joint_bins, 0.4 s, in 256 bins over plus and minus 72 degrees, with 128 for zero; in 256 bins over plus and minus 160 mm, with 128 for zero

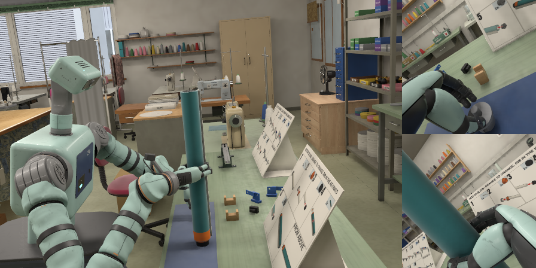R joints 29 43 -15 138 45 -47 125, 466 -75 252, 19 98 -3, 98 -19 0, 43, tips 13 10 104, 18 65 105, 4 66 105. L joints 42 41 -46 134 51 -122 127, 454 113 45, 21 -18 -96, -95 -25 -16, 24, tips 12 -21 105, 18 -58 106, 4 -57 105. Torso joints 202. Base. Camera 510 -1244 599, -2 98 -21, 100 0 -8

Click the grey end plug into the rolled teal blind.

128 128 128 128 128 128 128 91 128 128 128 128 128 128 128 128 128 128 128 129 127 129 128 128 37 128 122 128 128 134 128 128 132 128 128 128 128 128
